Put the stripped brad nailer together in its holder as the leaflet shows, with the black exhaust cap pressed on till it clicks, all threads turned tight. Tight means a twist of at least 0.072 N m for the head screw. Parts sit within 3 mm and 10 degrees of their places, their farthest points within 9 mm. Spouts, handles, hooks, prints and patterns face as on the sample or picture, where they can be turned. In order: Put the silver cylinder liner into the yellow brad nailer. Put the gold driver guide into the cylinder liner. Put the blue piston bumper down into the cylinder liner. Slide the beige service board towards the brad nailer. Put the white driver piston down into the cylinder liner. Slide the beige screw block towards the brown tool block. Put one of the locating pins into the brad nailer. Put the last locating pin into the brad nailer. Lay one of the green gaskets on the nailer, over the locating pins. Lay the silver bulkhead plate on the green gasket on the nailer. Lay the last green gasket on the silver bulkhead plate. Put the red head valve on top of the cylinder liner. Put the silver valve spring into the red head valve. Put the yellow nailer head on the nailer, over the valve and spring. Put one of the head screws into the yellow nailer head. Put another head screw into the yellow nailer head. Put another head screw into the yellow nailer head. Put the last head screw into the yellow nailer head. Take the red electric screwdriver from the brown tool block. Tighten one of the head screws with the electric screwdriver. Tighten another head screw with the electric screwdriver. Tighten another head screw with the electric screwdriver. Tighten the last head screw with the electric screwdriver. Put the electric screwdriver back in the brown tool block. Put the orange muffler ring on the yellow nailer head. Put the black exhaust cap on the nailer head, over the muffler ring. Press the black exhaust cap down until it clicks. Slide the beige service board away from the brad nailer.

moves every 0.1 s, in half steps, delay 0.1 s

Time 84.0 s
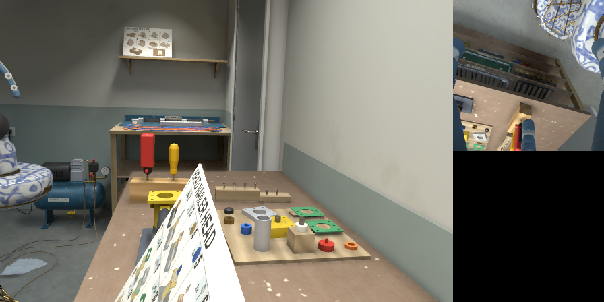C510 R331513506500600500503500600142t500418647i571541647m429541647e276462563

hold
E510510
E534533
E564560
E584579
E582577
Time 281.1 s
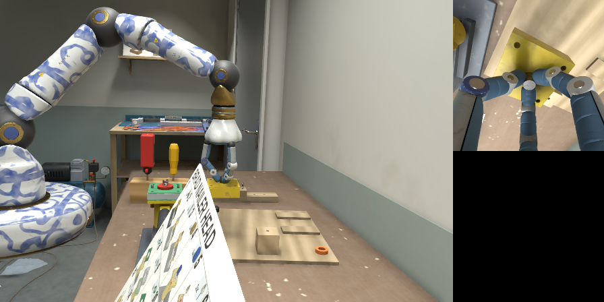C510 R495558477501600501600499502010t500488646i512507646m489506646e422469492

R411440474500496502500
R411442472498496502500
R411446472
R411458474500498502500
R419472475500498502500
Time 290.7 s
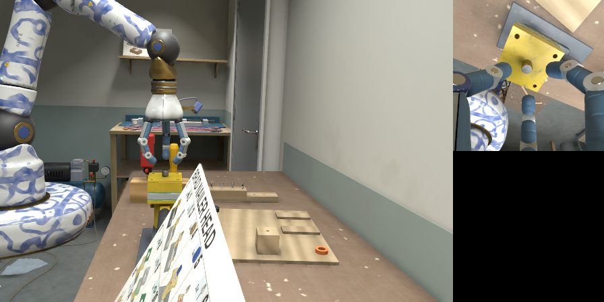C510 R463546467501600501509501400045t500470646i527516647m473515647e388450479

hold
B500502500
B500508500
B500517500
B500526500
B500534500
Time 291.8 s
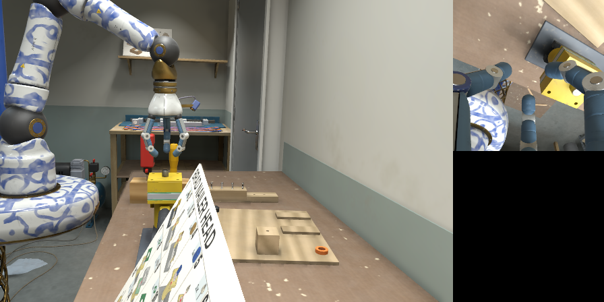C510 R459546494501600501509501400044t500470646i526515647m474515647e384451509

B500548501
B500543501
B500538501
B500531500
B500523500
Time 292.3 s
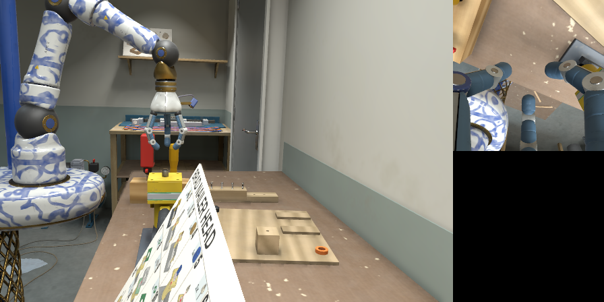C510 R456546515501600501510501400044t500470646i526515647m474515647e382451527

R500500496 B500514500
hold
hold
hold
hold
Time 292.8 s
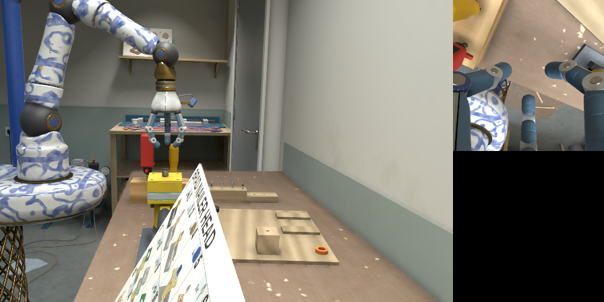C510 R455546522501600501510501400044t500470646i526515647m474515647e381451533

R508498510i499499500m502499500
R519500521t500506501i494497500m506496500
R536516538t500511501i490495500m510494500
R550534554500502500500i495498500m505497500
R557548563i495497500m505497500
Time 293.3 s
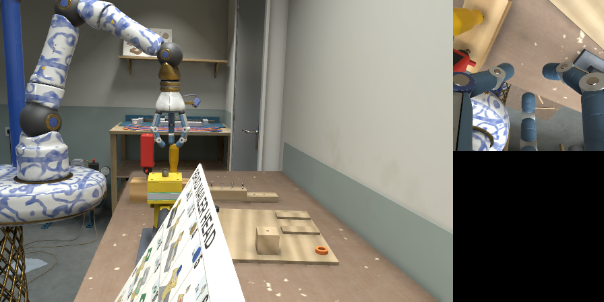C510 R459547526501600501509501400034t500475647i522513647m478512647e384452539

R561556567500502500500t500504498i496497498m505497498
R561558567500502500500t500507497i490494496m511494496
R563562569t500501500i499499500m501499500
R561562569500502498500t500498501
R559564567
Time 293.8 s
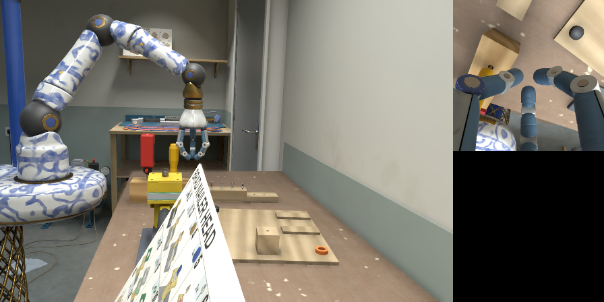C510 R474560542499600500507500400013t500485645i513507644m488507645e401465555

R555562561500502498500
R548560552
R532550536502502498500
R517538519
R508520506
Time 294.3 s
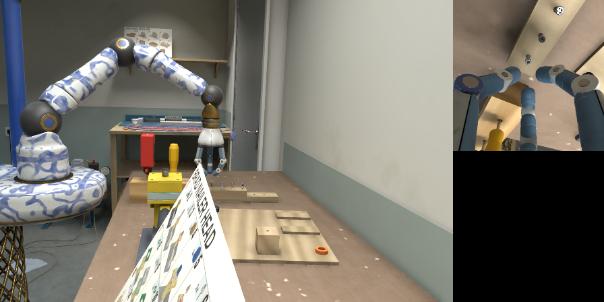C510 R487576557499600499506499400021t500481647i516509646m484509647e414480564

hold
hold
hold
hold
R500514500
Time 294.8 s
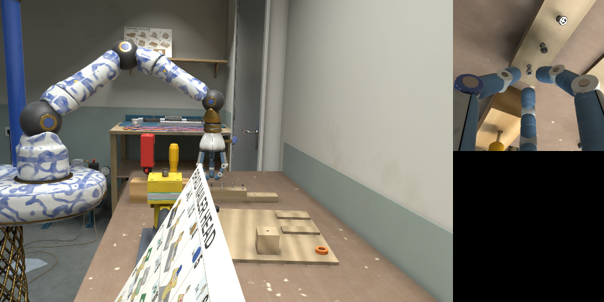C510 R488579557500600500505500400021t500481647i516509646m484509647e415481564

R500530498498498502500e510520510
R500534498e511522513
R500528498500500500500
R500516498
hold
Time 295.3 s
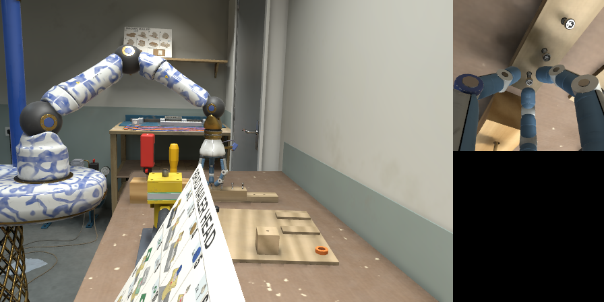C510 R488585557500600499506499400021t500481647i516509646m484509647e417485566

hold
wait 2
R500500500
Rt500505500i496498500m505498500
R500504500
Rt500505500i496498500m505497500
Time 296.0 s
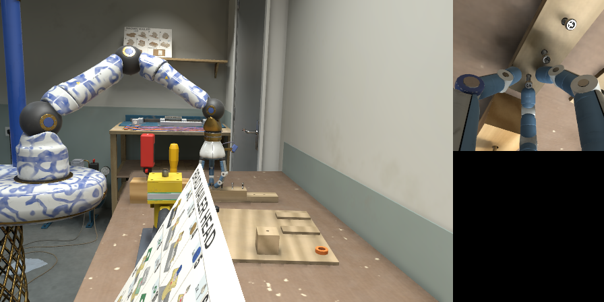C510 R488586557500600500506500400018t500483647i515508647m486508647e417485566

Rt500505500i496498500m505497500
Rt500502500i498499500m501499500
Rt500504498i495497497m505497497
Rt500502500i498499500m501499500
Rt500502499i498499499m503498499
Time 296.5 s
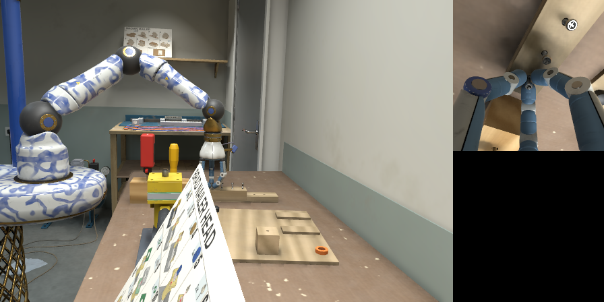C510 R488586557500600500506500400004t500490646i509505645m492505646e417485566

R500494500t500503499i497498499m504498498
R500484500t500500501i500500501m500500501
R500472500t500501500i498499499m502499499
R500460500t500502499i497498498m503498498
R500456500t500503498i496498498m504498498
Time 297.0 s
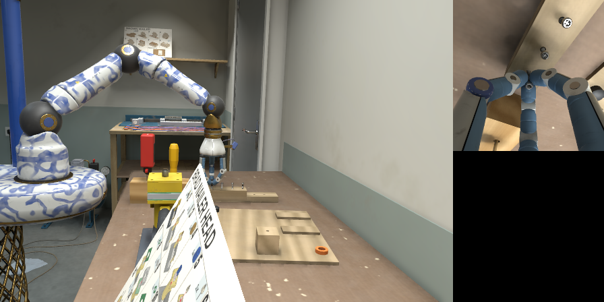C510 R488582557500600500506500400003t500491646i509505646m493504646e416484565

R498462500t500502499i498499499m503499499
R498466500t500503499i497498499m503498499
R500464498m504498498
R499452486
R495436468t500502500m502499499
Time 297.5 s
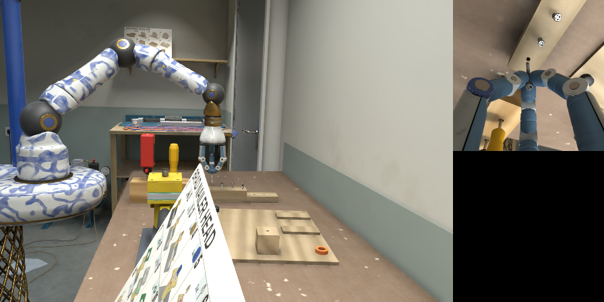C510 R488572557500600500506500400001t500492646i508505646m494504646e413479564

R491430442t500501499i498499499
R486436419t500501500m501499500
R482448403i499500500
R483460395500498500500t500501500e492472460
R483468393m501500500
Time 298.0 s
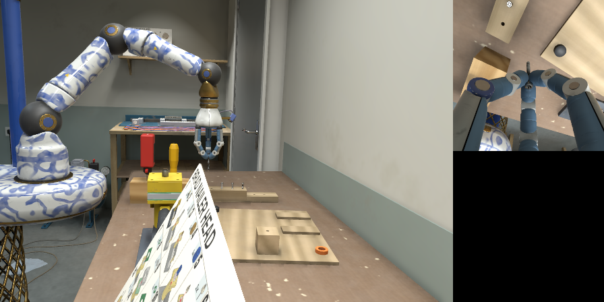C510 R484556535500600500506500400002t500491647i509505646m493504647e409468553

R481472391498498502500t500500499i500499499
R481472391
R481474391
R481474389i499500500m500500499
R481474391500498500500m501499499
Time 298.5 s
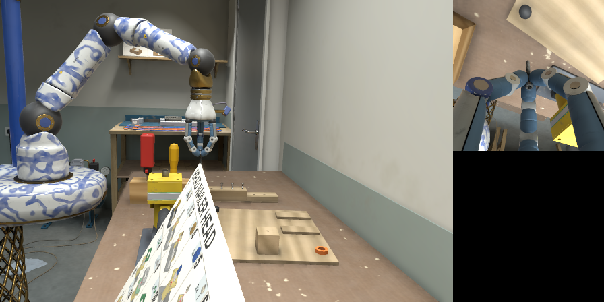C510 R480549510500600500507500400003t500491646i509505646m493504647e409464543

R481474391t500502500i498499500m502499499
R483474391t500503499i497498498m503498498
R483474389e518504461
R481476389t500502499i498499499m502499499
R481480395498498500500t500501500
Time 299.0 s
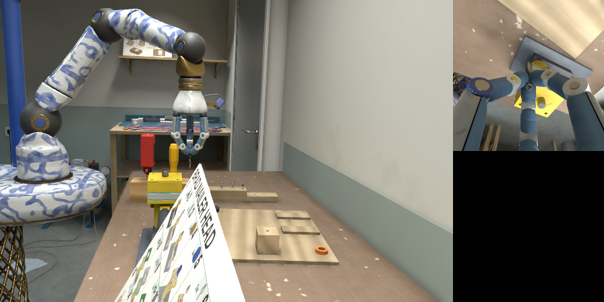C510 R475543482500600500508500400001t500491646i508505646m494504646e411463531

R483486397i499500500m501500500
R486498417
R490512446m501499500
R495516474i499499500
Rt500500499i500499500
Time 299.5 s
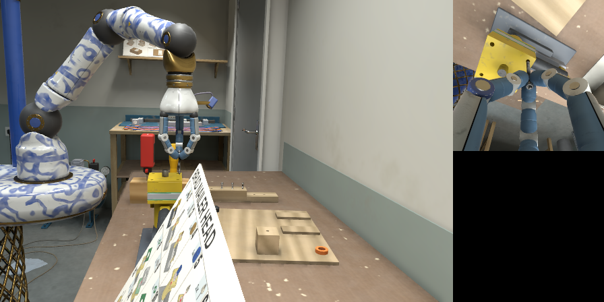C510 R471542461500600500509500400002t500491646i509505646m493504647e416465520

hold
Rm500500499
Rt500501500
R498502504496500500500i499500499
R496508508488500497500m501500500
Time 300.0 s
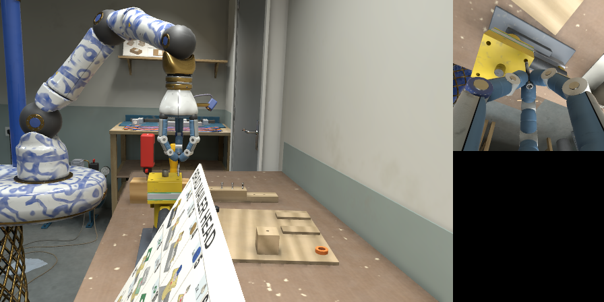C510 R471543461500600499509499400003t500491646i509505647m493504646e417466520

R496508510486500497500
R498506506
R500506500i499500500
R500506498
R498506500
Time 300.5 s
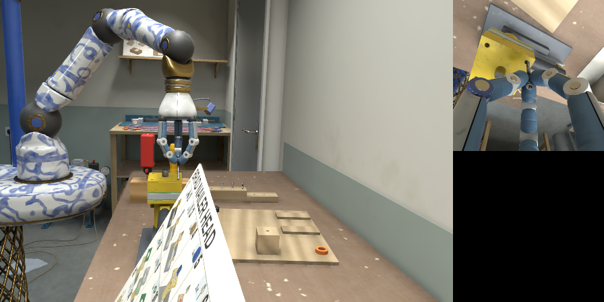C510 R471545462501600493509493401003t500491646i509506646m493505647e415464524

R498506500
R500506500
hold
hold
hold
R500510500502500500500
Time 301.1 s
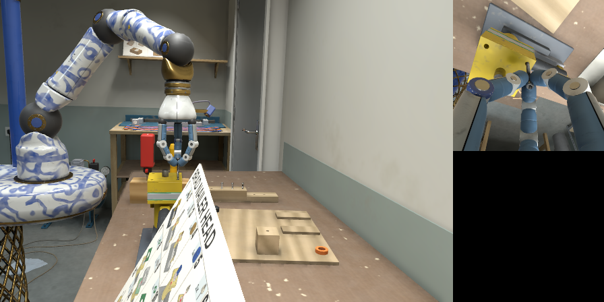C510 R471546462501600493509493401003t500491646i509506647m493505647e415465524

R500522500504500502500
R500528500
R500528500
R500524500
R500520500
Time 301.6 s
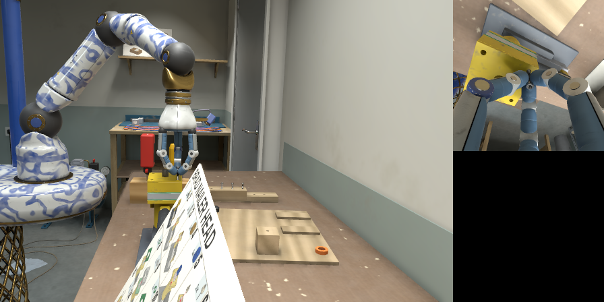C510 R471552462500600494509494401003t500491646i509506647m493505647e417466523

R500512500
R500504500
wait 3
Ri499500500m501500500
Rt500499500i501501500m499501500
Rt500498500i502501500m498501500
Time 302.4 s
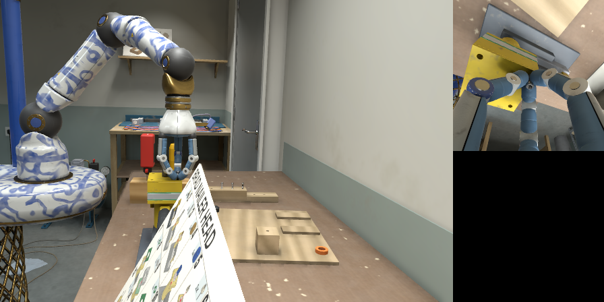C510 R471554462500600494509494401003t500491646i509506647m493505647e418467523

Rt500497500i503501500m497501500
Rt500495500i504502500m494503500
Rt500492500i506503500m493504500
Rm494503500
hold
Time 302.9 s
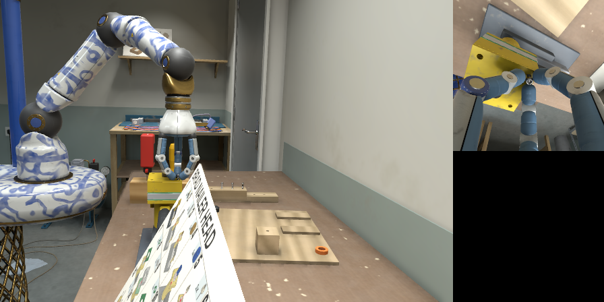C510 R471554462500600494509494401013t500486646i513508647m488507647e418467523

hold
R500492500
R500474500t500499501
R505466520
R514472555e485492531
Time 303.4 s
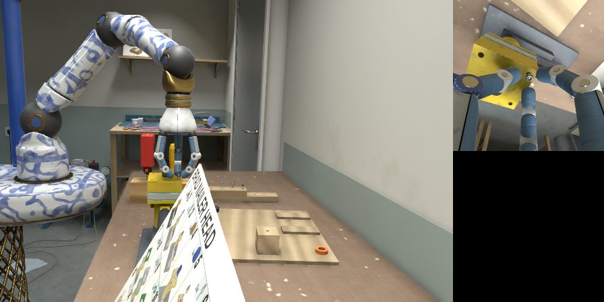C510 R471552462500600494509494401021t500481646i516510647m484509647e417466523

R522488585e486494545
R529504603502498500500e488498549
R531514608
R529520609502498500500
R529522611502498500500
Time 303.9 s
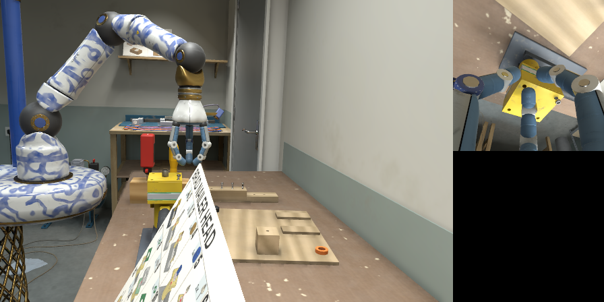C510 R477550483501600495510495401022t500481647i516510647m484509647e414465533

R529522609504498500500
R531522610
R531522610504498500500
R529522611
R529522609502498500500
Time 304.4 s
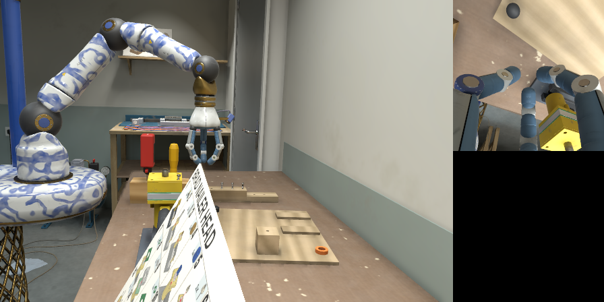C510 R484556512500600497512497401022t500481647i516510647m484509647e413468545

R529524609502498500500e508530544
R529524607504498500500e512534545
R529528607504498500500
R527536605
R524550595502498500500
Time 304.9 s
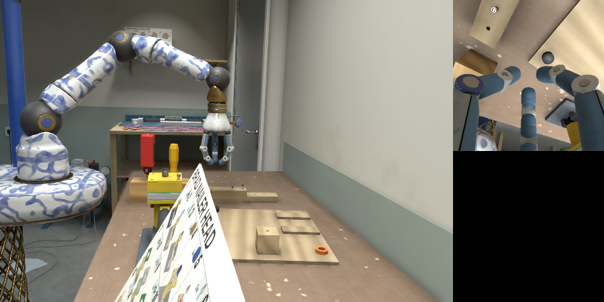C510 R492562540499600498513498401022t500481647i516510647m484509647e416476556

R520562579
R516564553502498498500
R509556526
R502536506
R500516500
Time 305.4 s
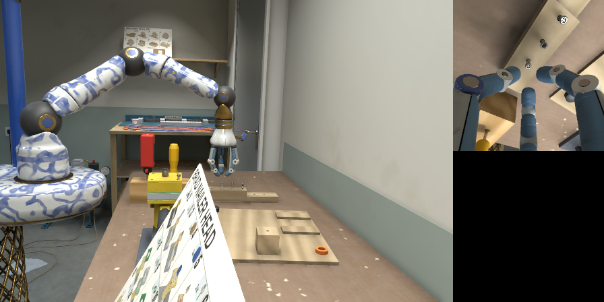C510 R497576558499600499515499401022t500481647i516510647m484509647e421487563

hold
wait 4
R500498498
hold
hold
hold
